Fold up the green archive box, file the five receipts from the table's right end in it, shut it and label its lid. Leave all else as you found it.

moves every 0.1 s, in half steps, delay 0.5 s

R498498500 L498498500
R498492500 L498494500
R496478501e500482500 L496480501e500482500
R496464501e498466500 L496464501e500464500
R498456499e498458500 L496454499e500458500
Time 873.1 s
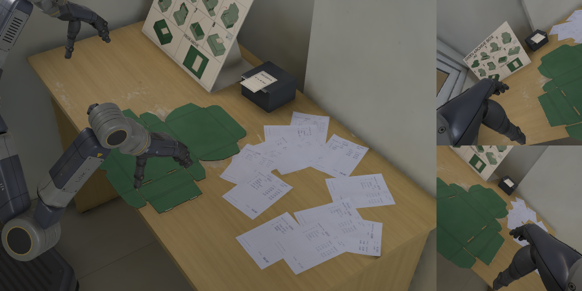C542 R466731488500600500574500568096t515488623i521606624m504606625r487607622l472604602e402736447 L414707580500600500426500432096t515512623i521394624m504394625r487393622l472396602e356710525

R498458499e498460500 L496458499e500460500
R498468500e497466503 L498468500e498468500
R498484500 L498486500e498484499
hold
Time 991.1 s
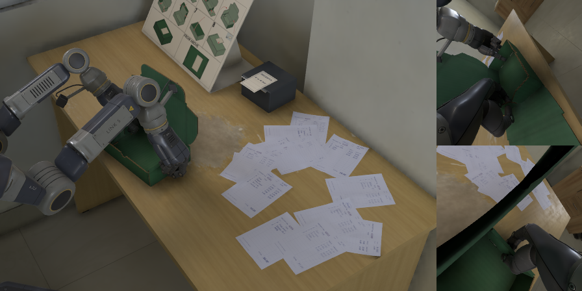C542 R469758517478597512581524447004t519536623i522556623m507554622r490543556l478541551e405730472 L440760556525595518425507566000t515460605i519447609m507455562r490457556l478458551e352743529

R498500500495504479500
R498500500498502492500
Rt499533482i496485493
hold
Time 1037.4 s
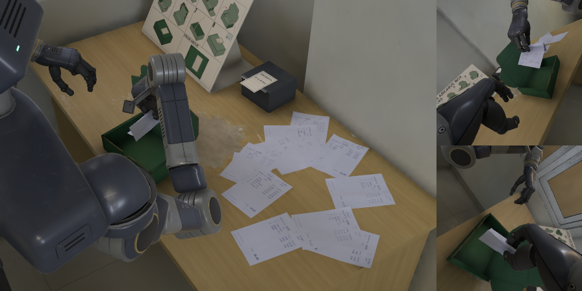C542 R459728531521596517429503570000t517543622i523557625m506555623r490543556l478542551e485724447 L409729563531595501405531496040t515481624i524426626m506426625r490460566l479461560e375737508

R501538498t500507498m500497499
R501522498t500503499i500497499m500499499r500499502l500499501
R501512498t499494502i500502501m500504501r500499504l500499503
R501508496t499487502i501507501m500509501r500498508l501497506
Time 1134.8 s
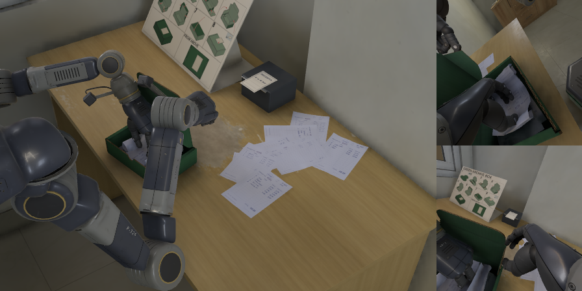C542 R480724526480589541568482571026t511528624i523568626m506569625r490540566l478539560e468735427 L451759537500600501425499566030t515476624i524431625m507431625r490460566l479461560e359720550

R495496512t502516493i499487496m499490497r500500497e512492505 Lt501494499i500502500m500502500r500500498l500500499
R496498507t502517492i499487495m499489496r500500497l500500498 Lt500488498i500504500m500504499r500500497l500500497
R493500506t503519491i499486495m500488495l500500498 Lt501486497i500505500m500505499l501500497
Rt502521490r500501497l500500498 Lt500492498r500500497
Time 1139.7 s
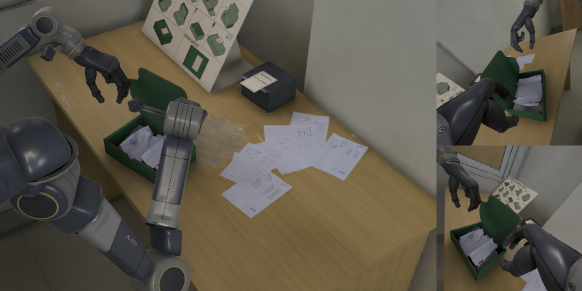C542 R471722509480596521512481597030t515524625i523569625m506569625r490540566l479539560e472732419 L428725552516597484401516498034t515478624i524429625m506429625r490460566l479461559e332725543

R454516548493440481500 L561496551486448491500
R459530551496450484500 L567500540490462494500
R470552554498468490500 L565504524497482497500
R487578548499482494500 L550502511
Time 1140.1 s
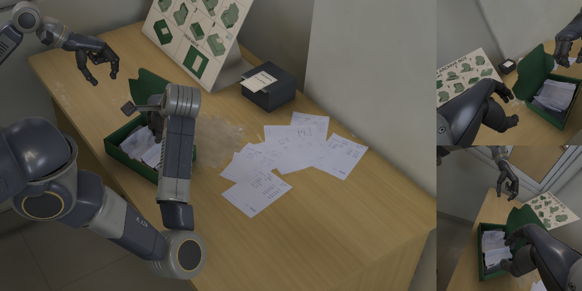C542 R460727518488599507463489592029t515525624i523569626m506569625r490540566l479539560e481723432 L426720568531593481414519452034t515478624i524429625m506429625r490460566l479461559e333726542

R506600534e481520508 L525500500
R512598518e484526492
R507572504
R501546498
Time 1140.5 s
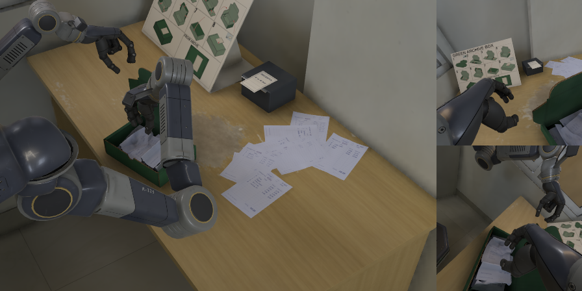C542 R451733530499600499429500570029t515525624i523569626m506569625r490540566l479539560e482715447 L440720579542589484436516425034t515478624i524429625m506429625r490460566l479461559e342724547

R501530498 L500500498
R501520498
R500514498
R500512498
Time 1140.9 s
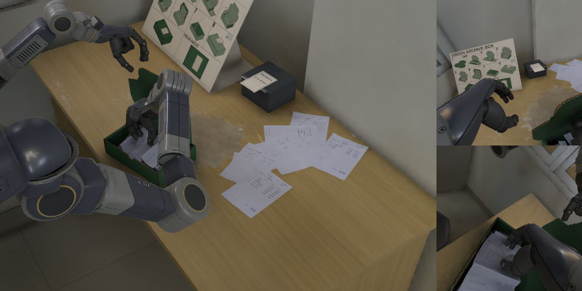C542 R452753537501600498425502566029t515525624i523569626m506569625r490540566l479539560e478720448 L445720580542589485437517424034t515478624i524429625m506429625r490460566l479461559e344723548

hold
hold
Ri500501500m501501500
hold
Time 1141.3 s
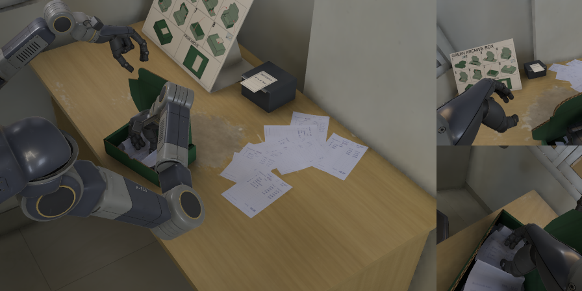C542 R452758537501600499425501567030t515524624i523569625m506569625r490540566l479539560e477721447 L445720580542589485437517424034t515478624i524429625m506429625r490460566l479461559e344723548

L498500500
Ri501502501m500502501
hold
Rt500502500
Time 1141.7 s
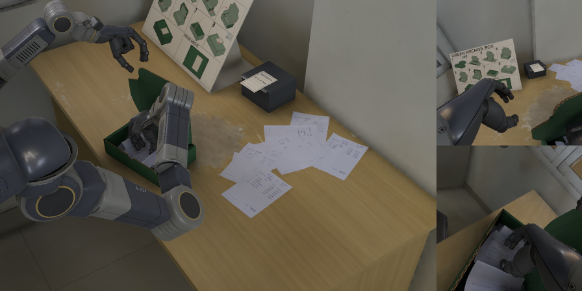C542 R452759537501600499425501567030t515523624i523568625m506568625r490540566l479539560e477721447 L445720580542589485437517424034t515478624i524429625m506429625r490460566l479461559e344723548

Ri500502500
L503500495
L515512478
L525524459
Ri500502501 L514518456e503514487
L495506460e491510488
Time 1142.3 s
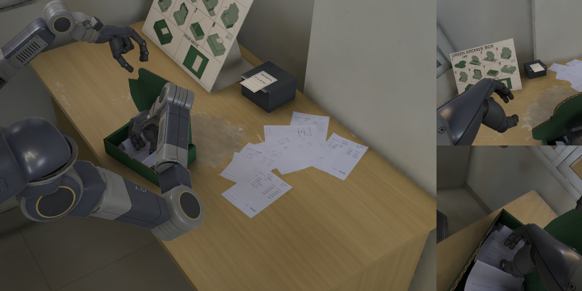C542 R452759537501600500425501567030t515524625i524569625m507569625r490540566l479539560e477721447 L445720580542589485437517424034t515478624i524429625m506429625r490460566l479461559e344723548

L478500466
Rt499502499 L471502466
L477502464
Rm499502501 L485502462t500504500
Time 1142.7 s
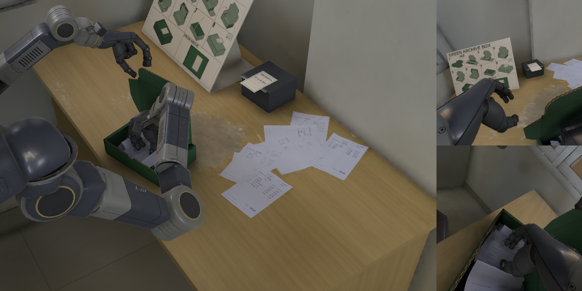C542 R452759537501600499425501567030t515524625i524569625m507569625r490540566l479539560e477721447 L448724574542589485437517425034t515478624i524429625m506429625r490460566l479461559e345726545

L495502462
Ri500503500 L506502464t501503501i500502500m500502500
Rm500503501 L516500465500500500500t501497500m500503499
Rt500500501 L523500466t503489498i499506499m500506498r500499498l500500498
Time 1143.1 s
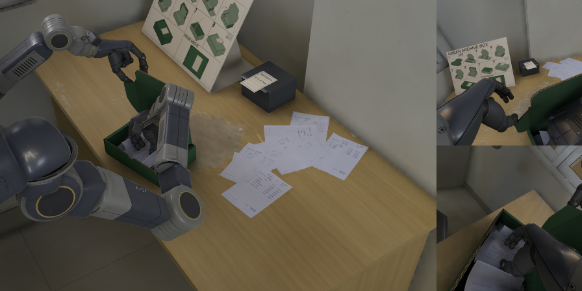C542 R452759537501600500425501566029t515525624i524569625m506569625r490540566l479539560e477721447 L443724566542589485437517424030t515474624i524429625m506429625r490460566l479461559e342729541

R501510498i501503501 L526502471t504478493i499511497m500511496r500500497
L528502479t505477492i499512497m500511496l501500497
Ri501503501 L528500487t505477490i499513496m500511496r500500497e518490514
Ri501504501 L524498490t505481492i499511497m499509497r500500497l501499498
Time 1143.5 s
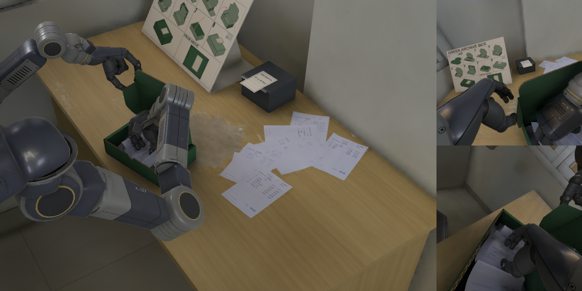C542 R452759537501600500425501566028t515525624i523569625m506569625r490540566l479539560e477722447 L443724560542589485437517424029t513473624i524430625m506430625r490460566l479461559e343731538

Rm500504502 L520498489t505483493i498514496m499511496l500500498
L518500490m499511496r499500497l500500498
Rm500505501 L515500492t505484493i498515495m500513495l500500498
Rt499501499i501505501 L512502491t505483492r500499497l500499498
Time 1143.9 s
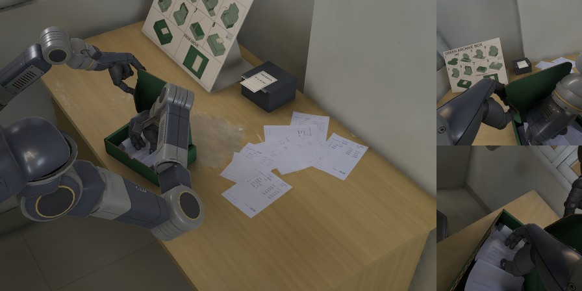C542 R452759537501600499425501567029t515525625i524568625m506568625r490540566l479539560e477721447 L448725556542589485437517424006t513458619i523436624m506438622r491460563l479461557e347731540

Rm501506501 Li499514495m500513495r500499498l500499498
Ri501506501l500501500 L507502488t505482491i499514495r500499498l500499498
Rt499501500 Lr500499499
hold
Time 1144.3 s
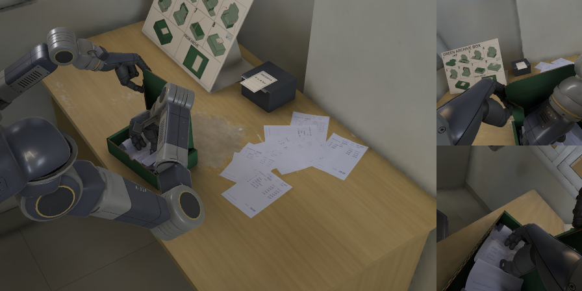C542 R452759537502600499426502567029t516524625i524568625m506568625r490540566l479539560e477721447 L451725556542589486438517424000t513454619i522439624m505441622r490460560l479460554e349730541

Rt499501500m500506502 Lt506481491i497515495m500513494r500498499l500499499
hold
hold
Rl501500499 Lt506480490i498516493m500514493
hold
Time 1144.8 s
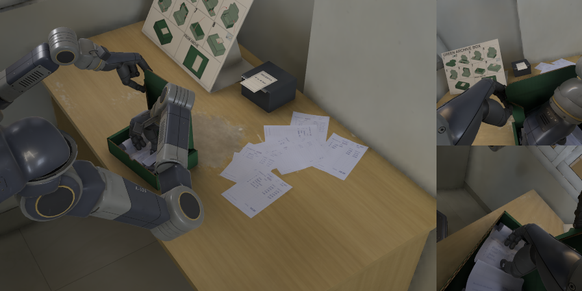C542 R452759537501600500426501567030t515524624i524569625m506569625r490540566l479540560e477722447 L452724556543589486438518424000t513454619i523440624m505442623r490458556l478458551e349730541

Ri501506502l501499499
L505506488
Rl500499500
Rt500501500
Ri501507501 Lt505485494i499512496m501512495
Rl500500501 L508504492t502495498i500504499m501504499
L507502496t500501500i500499500m500499500
Rl500501501 L503500497t500502500i500498500m500497500
L497496497t500499500i500501500m499500500
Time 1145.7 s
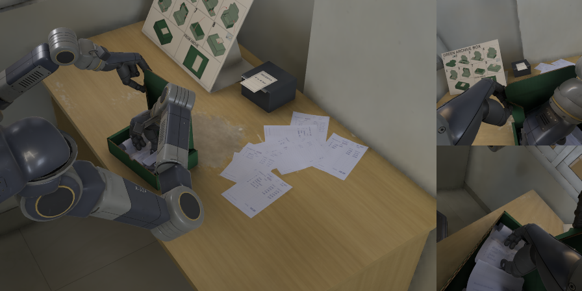C542 R452758537501600500426501567029t514525624i524568626m506569625r490540566l479538559e477722447 L452724556543589486438518424000t512454620i522440624m504442623r490457556l478458551e349730541

Rt500500501 L486490503t501501500i500500499m500499500
Ri501507501 L474484512t502506501i500497500m500496500
Rt501499500i501507500 L462476523t504517503i500492500m501492501r500502503l500501501
R495512497 L452468532t503515503i501495500m502496501r500503504l501502505
L448468539t502515503i501493500m502493501r500502506l500502504e468484514
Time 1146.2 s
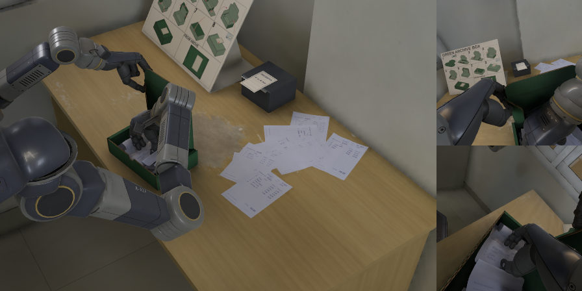C542 R452759537501600500426501567029t515525624i524569626m506570625r490540566l479539560e477722447 L452724556542589485437517424003t510456620i522437625m504439624r490457556l478458551e349729541

Rt500498500m500504502 L450472539i501499500l501502504
L469482524t501505501i501500500l500501504
L490494509t501503500m501498500r500500502l501501504
Ri500504501 Lr500500502l500500503
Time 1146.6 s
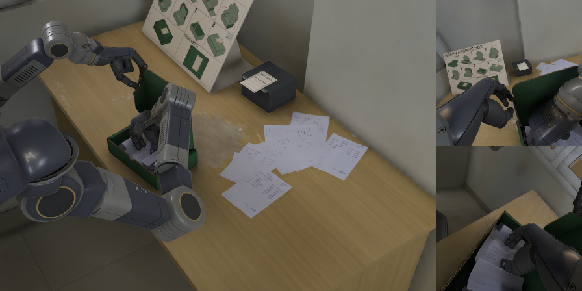C542 R453759537501600500426501567030t515525624i524570625m506570625r490540566l479539560e477722447 L444719560543589485437517424022t513469623i522430625m504434625r490459558l478459552e345728542

Lr500500502
R497508497 L501502498r500500502
R495492495 L513510495500504500500r500500502
R494476493498504500500t501498501i500503501 L526520490500510500500
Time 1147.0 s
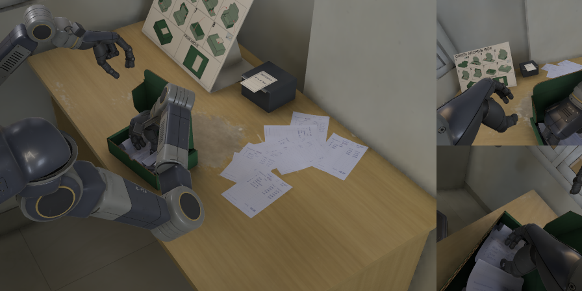C542 R452759537501600500426501567031t515525624i524571625m506569625r490540566l479539560e477722447 L437715566543589485437517424033t515476624i524429625m506429625r490460563l479461558e340726544

R498476490500520500500i500499500 L532526486500512500500
R503488487500538500500t500499500i500496499m500499499 L529524485500512500500
R507496486500546500500t500501499i500496499m500496498 L521518485
R507498486500548500500 L513514487
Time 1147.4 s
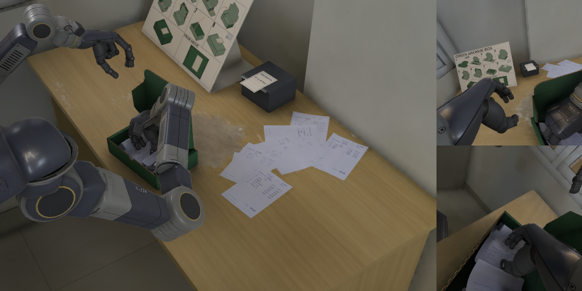C542 R452758537501600500425501567031t515525624i524572626m506570626r490540566l479539560e477721447 L438716566542589485437517425034t515478624i524429625m506429625r490460565l478461559e341727544

R507498488500548500500t500501500i500498500e489518472 L508514490
R505500488500544500500i500499500 L506512490
R504514493500526500500 L504506493
R499526496500508498500t500505499i500498500m500497499r500500499l500500499
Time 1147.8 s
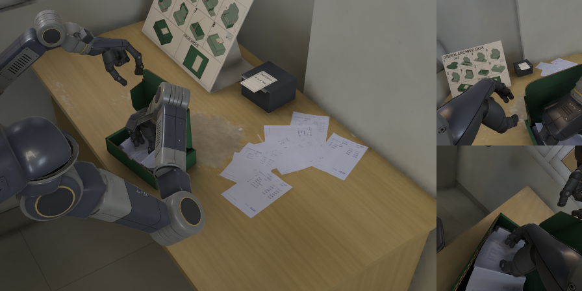C542 R452755535501600499440501580034t515523625i524572625m506573627r490540566l479539560e476725442 L444721563541589481430517430034t515478624i524429625m506429625r490460566l478461559e343728543

R500526498500502498500t500511497i499494499m500493498r500500497l500500497 L500500498
R500518498t501512497i499494499
R501512496t500506499i499496499m500496499r500500497l501500497
R501512496t500500501i500498500m500499501r500500497l501501497 L501500498
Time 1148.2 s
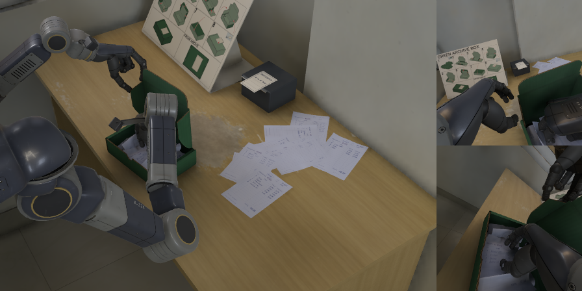C542 R454755533500600499470501595031t515524624i524569625m506570625r490540566l479539560e473729436 L446724561541589481430517430034t515478624i524429625m506429625r490460566l478461559e344729541

Rt499496501i500499500m500501501 L506502490
Rt499496501m500501501r500500497l500500498 L510502481t500498500i500502500m500502500
Rr499501499l500500499 L514502472t501492499i500504499m500503499r500500499
Rt500496501l500500501 L519502467500502500500t502483496i499509498m500508498r500500497l501500497e511498504
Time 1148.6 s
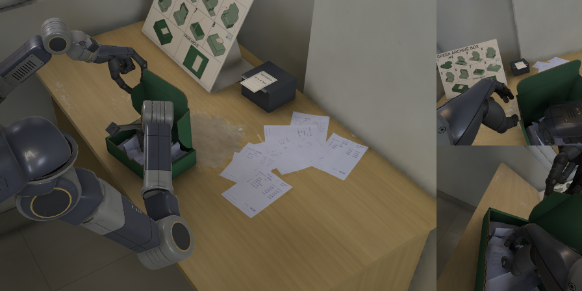C542 R454759533500600500471500596016t516534622i523566625m506564624r490540564l479539558e472730435 L446724561541589481430517430034t515478624i524429625m506429625r490460566l478461559e344729541

Ri500500501r500501502 L522500472t503474492i498513497m499513496
Rt500496501r500500502 L524498478t503476492i498513497m499512496r500500497
Rt500497501m500502501r500500502l500499502 L523500484t502486496i499508498m500506498r500500497l501500497
Rr500500502 L522500487t503488495i499510497m500507497
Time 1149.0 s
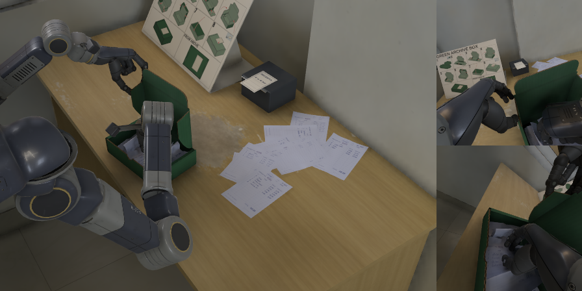C542 R454759533500600500472500596016t516533623i523565624m506563624r491540560l479540555e472730435 L447724559541589481431517430032t515477624i524430625m506430625r490460566l478461559e346730540

L520500489t503487494i499511497m500509497r500500497
L517500492t503485493i499511496m500510496r499500497l500500498
Rr500500501l501500501 L512500491t503483492i499512496m500512496l500500498
L508500490t502482492i499511496r500499498l500499498
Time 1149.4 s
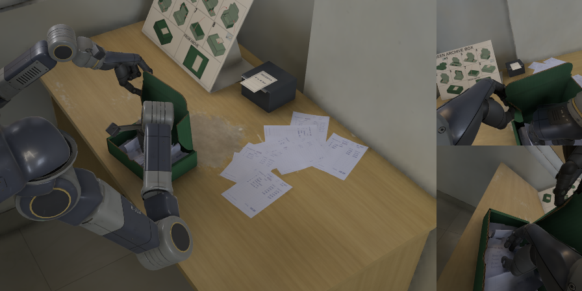C542 R454759533501600500472501596018t516529623i523562624m506563624r490541562l479540556e472730435 L452725554540589481430517430004t515458619i522439624m505439622r491460563l479461556e349729542

Lt502482492i499511497m499511497r500499498
L502502491t502480491i499511497m499512496l500499499
Li499512496r499499499l500499499
Lt502479490i499513495m500513494
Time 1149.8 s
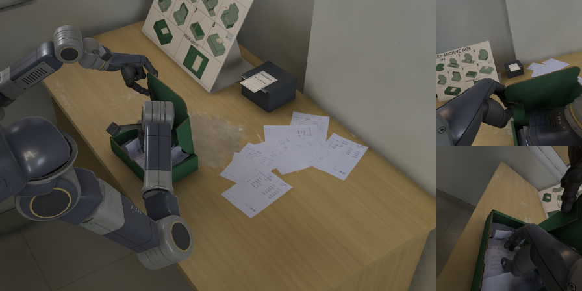C542 R454759533501600499472501596019t515528624i523561624m506563624r490541564l478539557e472730436 L455725553541589481430517430000t516456619i522443623m506442622r490460559l479461554e351728543

hold
Li498512495r500498499l500499499
hold
hold
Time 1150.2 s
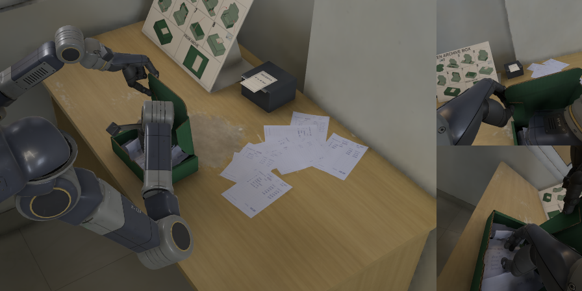C542 R454759533501600499472501596019t515528624i523561624m506563624r490541564l479539558e472730436 L456724553541589482430518430000t516456621i523444624m506443623r490459557l479459551e351728542

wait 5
Lt500484493i499509497m499510496
L505502495t500494498i500503499m500503499
L505502497t500501500i500499500m500499500
L500500500t500502500i500498500m501498500
L492496502t500500499i499500500m500501500
L481490508t501500500i500500499m500500499
L473482517t501504500i500497499m500497499
L463474527t501514502i500491500m500491501r500501502l500501501
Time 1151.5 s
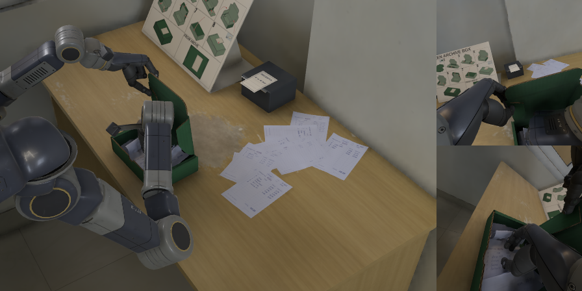C542 R454759533501600499472501596019t515528624i523561624m506563624r490541564l479539558e472730436 L456724553541589481430517431000t516457621i523443624m506442623r490457556l478458551e351728543

L457470537t500512503i501492501m500494502r500502506l501502505e473486515
L452468542t499513502i501491501m500492501r500501505l500502504e471482517
L452472542i501496501m500495501r500501503l501501506e472486513
L470482528t500505500r500500502
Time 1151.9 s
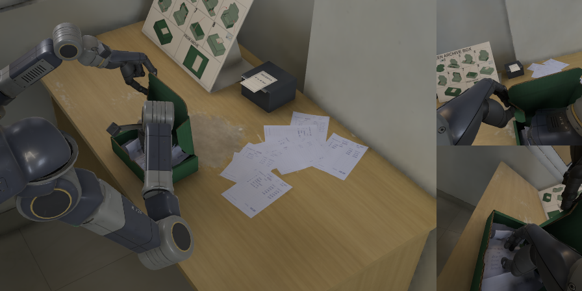C542 R454759532501600499472501596019t515528624i523561624m506563624r490541564l479539558e472730436 L453722555541589481430517431005t516460621i523439624m506440623r490457556l478458551e349728543

Lr500500502l501501504
Lt500502501r500500502l500500502
Lr500500502
L501502504t500505501i500496500m500496500r500500502l500500501
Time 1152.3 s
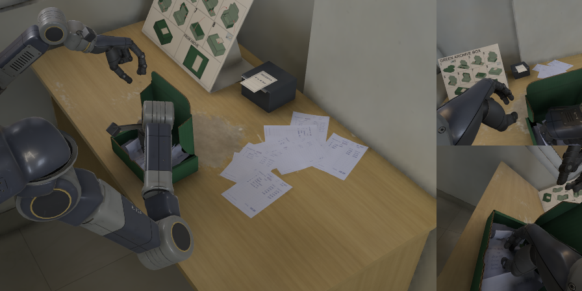C542 R454759532501600499472501596019t515528624i523561624m506563624r490541564l479539558e472730436 L443716564541589481430517431030t515475624i524429625m506430625r490459561l478460555e343725546

L502510526t500510500i500490500m500489500r500500502
R495506497i501504501 L507518548500502500500m500490500
R493484496t500499500m500502501r500500501l500500501 L517530554503518503500r500501501
R490452494t500498501i501505501m500503501 L526538547507536504500
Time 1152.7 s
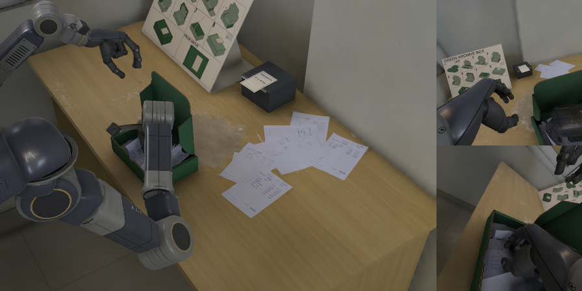C542 R454759532501600499472501596019t515528624i523561624m506563624r490541564l479539558e472730436 L442715565541589481430517431034t515478625i524429626m506429625r490459564l478461559e343724546

R484412485r500499501l500500501e524474515 L529538534511548504500
R476390475504506499500i500502500m500502500e528468516 L531536519512554505500
R481398474514526497500r500500501 L535538508512556505500
R491416478521544493500 L537538501512556505500
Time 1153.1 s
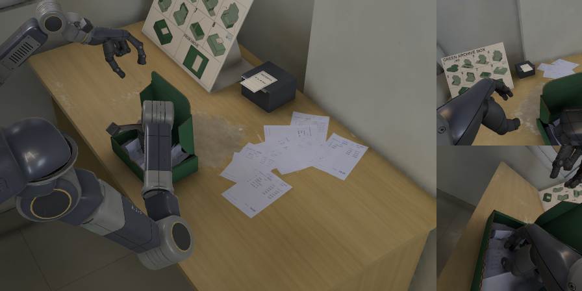C542 R454758532501600498471502596021t515529624i523564625m506565625r490541565l479539558e472730436 L444719574538590479426516435053t515487625i524419626m506419625r490459565l478461560e343723548

R495424479525552492500 L536538496512556505500
R497424480527552492500 L537538489512556505500
R500426482527552492500 L537538481512556507500
R505426485525554492500 L535534473512556507500
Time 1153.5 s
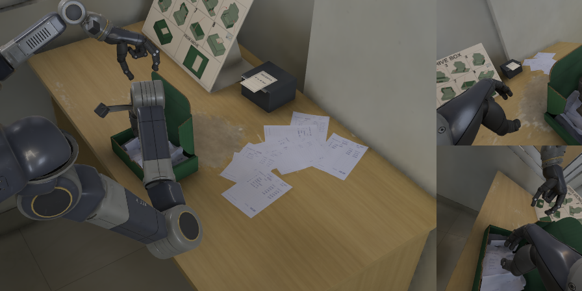C542 R450737529502600504480497598025t515527625i524567625m506567625r490540566l479539559e476726438 L450728579524593473406516471054t515488624i524419626m506418625r490460566l478461560e350716554

R510426491525554492500e504468561 L531530466512556505500
R516426498526554490500 L528526463512556505500
R526432504526554490500 L528524461512556507500
R536438512524552490500 L528524454512554507500
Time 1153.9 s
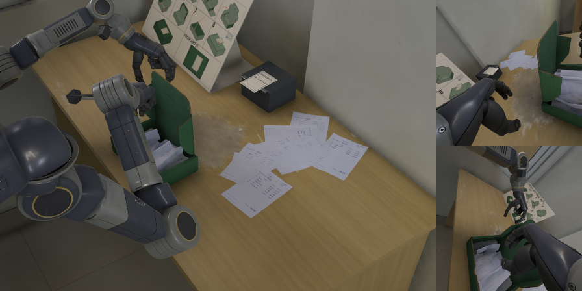C542 R450720525513597521518477596026t515527625i523567625m506567625r490540566l479539559e474726441 L458737577508596474402512514054t515488624i524419626m506418625r490460566l478461560e366708557

R552452527520544491500 L534528434509540504500
R563468541517536494500e509474520 L538532417504522501500
R562486543509520496500 L531528421502508501500
R550496538503506497500 L522518437
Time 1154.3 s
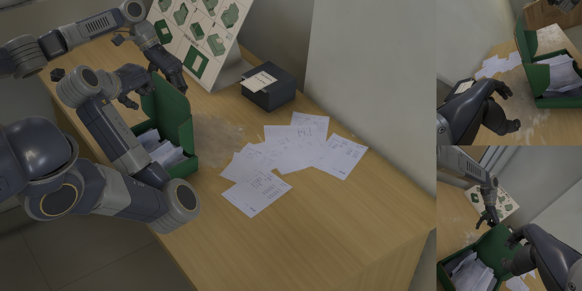C542 R455704525529590531552458574026t515527625i523567625m506567625r490540566l479539559e474719455 L465744570493598482417504555054t515488624i524419626m506418625r490460566l478461560e385697554

R528500522 L510508465e499508496
R508500506
L498496499500500498500
hold
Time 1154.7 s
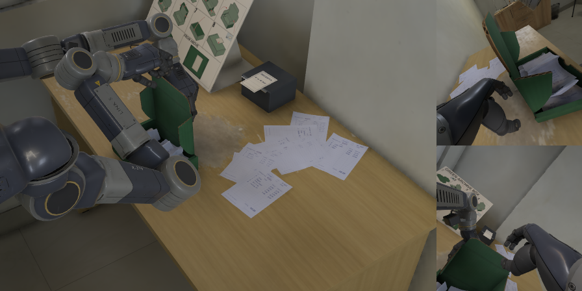C542 R468696533541585532567447552026t515527625i523567625m506567625r490540566l479539559e475713461 L472750555487598488430500571054t515488624i524419626m506418625r490460566l478461560e395698548

hold
R500500498 L498500499
R499500496 L496500499
hold
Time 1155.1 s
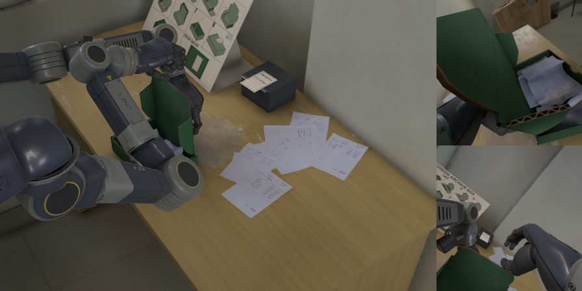C542 R472696536542585533567447552026t515527625i523567625m506567625r490540566l479539559e476713460 L474751550487598488430500571054t515488624i524419626m506418625r490460566l478461560e394699547

hold
hold
R480502484
R461506472
R454512470495498505500
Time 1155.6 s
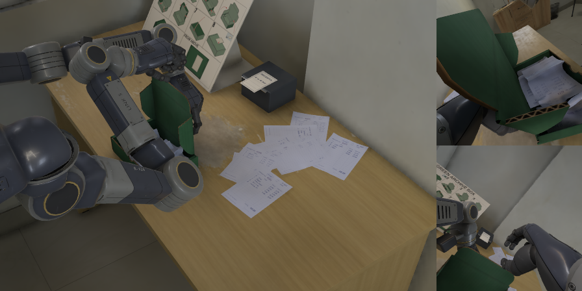C542 R472697536542585533567447552026t515527625i523567625m506567625r490540566l479539559e476713459 L474751551488598488430500571054t515488624i524419626m506418625r490460566l478461560e394699547

R457514473490496511500
R461514476489496513500e469518516
R460512479489496515500e416558520
R460538479484494518500e390578505
